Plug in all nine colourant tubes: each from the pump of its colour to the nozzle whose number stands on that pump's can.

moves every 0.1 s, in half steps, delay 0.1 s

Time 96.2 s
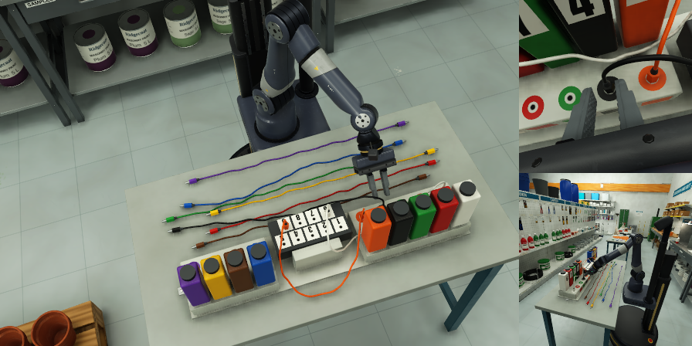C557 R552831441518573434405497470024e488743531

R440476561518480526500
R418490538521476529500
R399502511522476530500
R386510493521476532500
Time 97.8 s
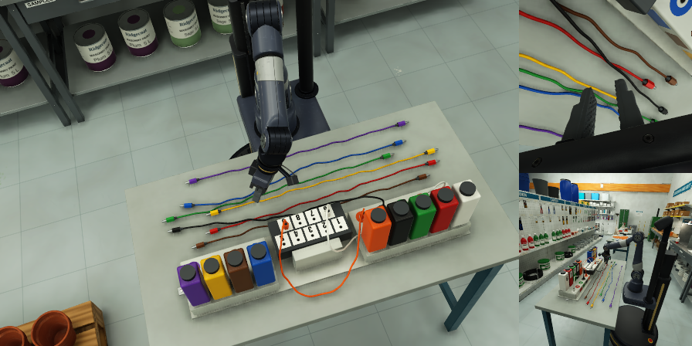C557 R457834442465593485471475408024e476743524

R370508480519476536500
R373510479520474534500
R377514479520474534500
R387522482519476533500
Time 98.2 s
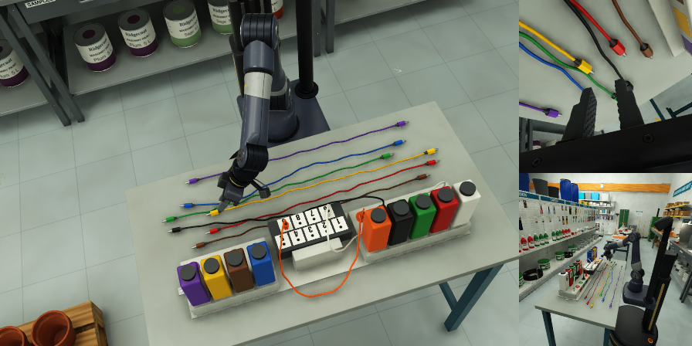C557 R433836438448585491492484402024e473745516

R412532486516478529500
R435540490514482525500
R463536493510488519500
R482526495506492510500
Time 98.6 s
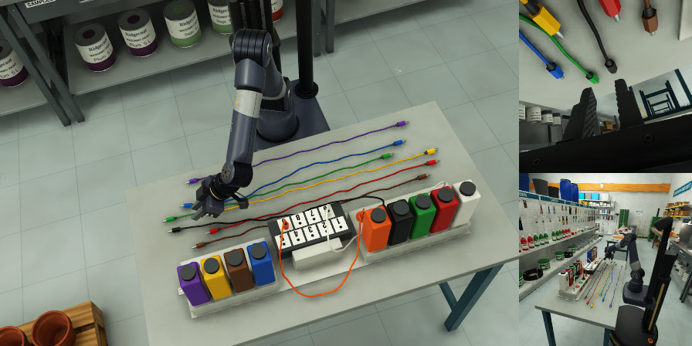C557 R414842435433574491509497400024e468749506

R494512499
hold
hold
hold
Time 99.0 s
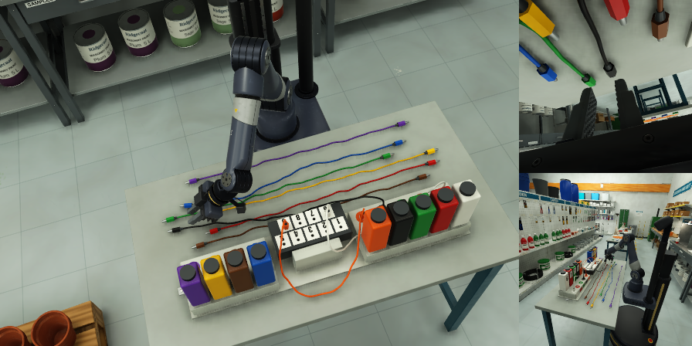C557 R411846435430571491513500401024e467750503

hold
hold
R502500501
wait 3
R488508498500498500500
R473518495
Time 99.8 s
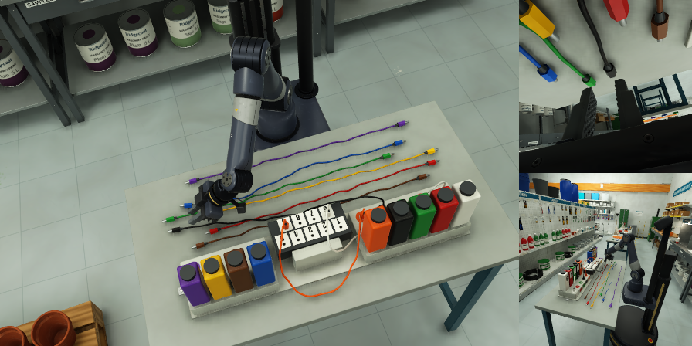C557 R411846435430571491513500401024e467751502

R457530491499496502500
R448538488499494502500
R456536490
R470530493
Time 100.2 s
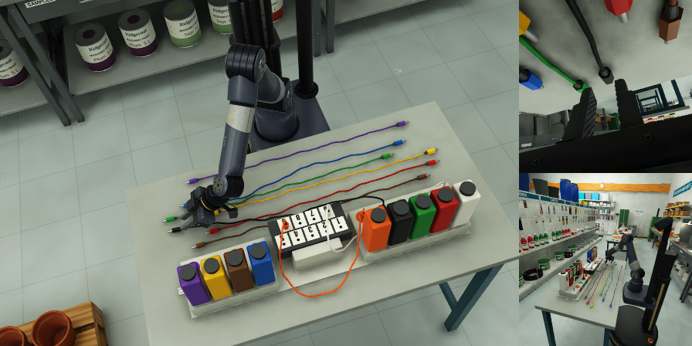C557 R403852433430570489516500401024e463754498

R483524498
R491516500
hold
R499502502
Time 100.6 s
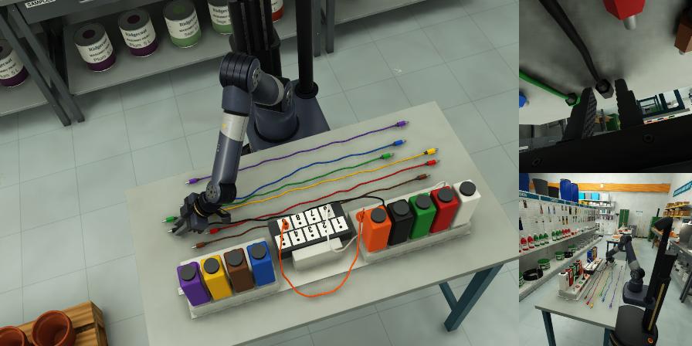C557 R398858431430570488516500401024e459757494

hold
hold
R500498500500500500476
hold
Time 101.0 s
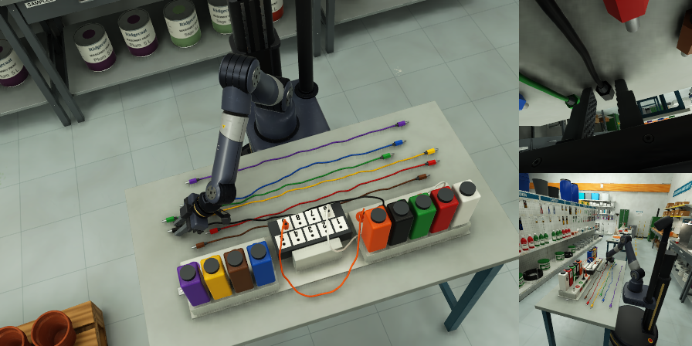C557 R398858432430570488516500401024e459757494

hold
hold
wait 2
R504488502
R505472503
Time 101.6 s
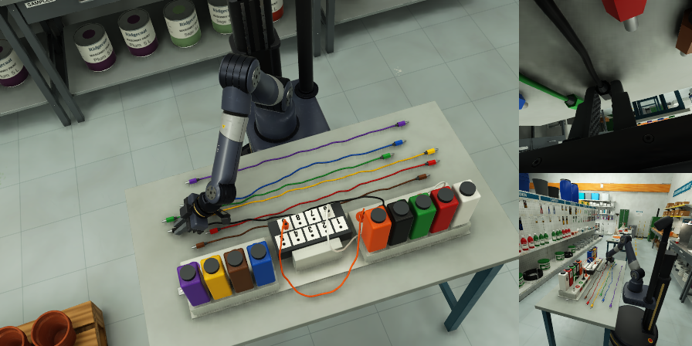C557 R398858431430570489516500401015e459756494

R512450502498502495500
R522428498494506490500
R532408495486512479500
R543398492480516469500
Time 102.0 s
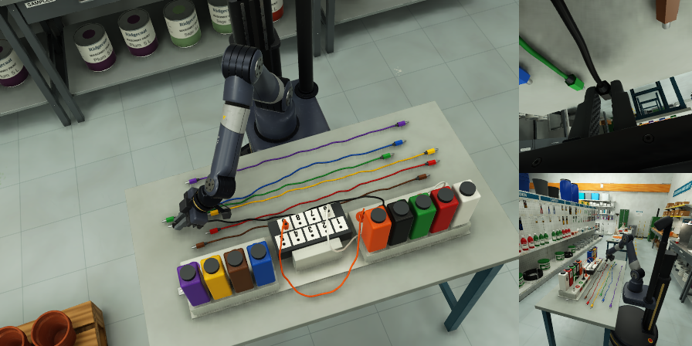C557 R402845431434574488513496401015e463751504

R549394490477520463500
R553390486474524459500
R554390484473524458500
R554388484471524457500
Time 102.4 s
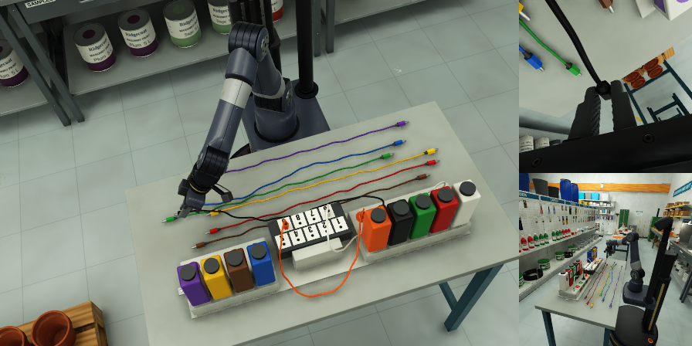C557 R411825429451586483497479402015e466746513

R554388484472524455500
R554388484474524456500
R555390482473524458500
R561388480472526455500
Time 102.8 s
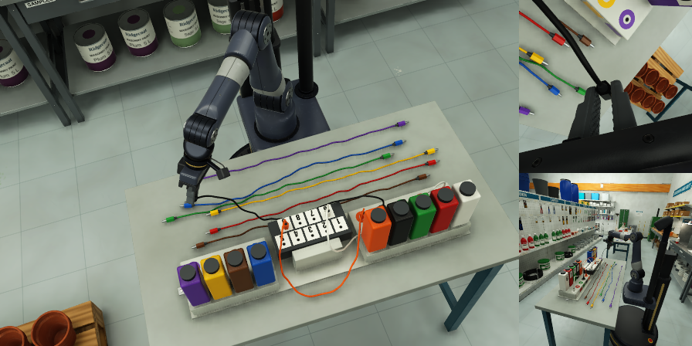C557 R425798425480593469468464413015e468744522

R569392478472524455500
R576400473473524458500
R585404469473524458500
R590408469472524455500
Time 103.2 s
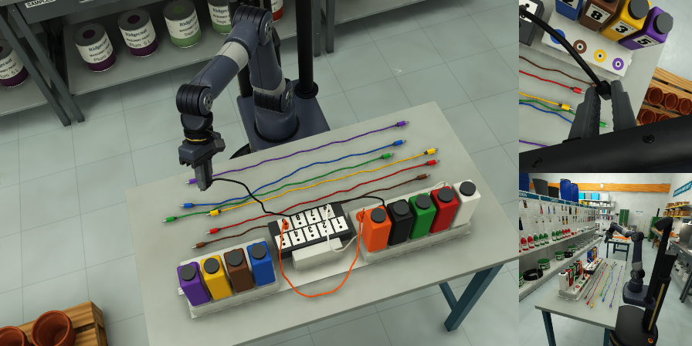C557 R439777421500589454443461427015e469743524

R592404468470524454500
R590406469471522457500
R588408468473522458500
R588406468471524457500
